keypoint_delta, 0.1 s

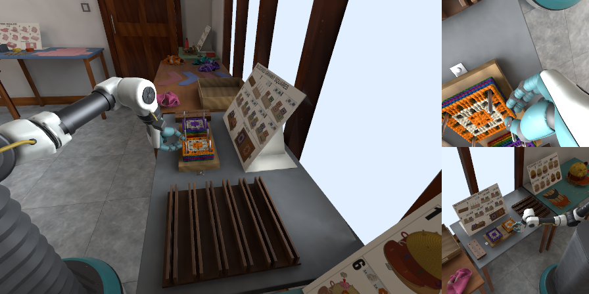R -130 372 585, 62 53 58, -54 83 -17, 11, tips 15 34 124, 23 60 125, 6 60 125, -10 40 66, -22 39 59. Base. Camera 445, 2 56 83, 100 -3 0

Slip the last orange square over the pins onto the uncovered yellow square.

R497495499t500499500i500500500r500500500l500500500 B500500500
